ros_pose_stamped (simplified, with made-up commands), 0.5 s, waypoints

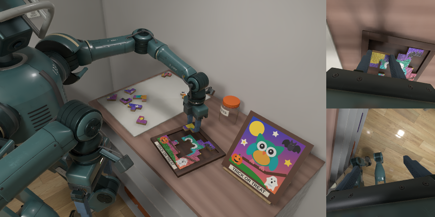R 354 -219 251, 0 0 -100, 0 -100 0, 110. L 532 276 52, 0 0 -100, 61 -79 0, 44. Base. Camera 566 -532 756, -15 78 -61, 98 20 1
right_pose: {position: {x: 0.3540, y: -0.2192, z: 0.2506}, orientation: {x: -1.000, y: 0.000, z: 0.000, w: 0.001}}
right_gripper: {position: 0.1100}
left_pose: {position: {x: 0.5325, y: 0.2761, z: 0.0524}, orientation: {x: 0.946, y: 0.325, z: -0.002, w: 0.000}}
left_gripper: {position: 0.0436}
base: {forward: 0.0000, left: 0.0000, turn_left: 0.000}

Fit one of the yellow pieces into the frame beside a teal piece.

right_pose: {position: {x: 0.3539, y: -0.2192, z: 0.2506}, orientation: {x: -1.000, y: 0.000, z: 0.000, w: 0.001}}
left_pose: {position: {x: 0.5358, y: 0.2700, z: 0.0404}, orientation: {x: 0.939, y: 0.343, z: 0.003, w: 0.001}}
left_gripper: {position: 0.0400}
base: {forward: 0.0001, left: 0.0000, turn_left: 0.000}
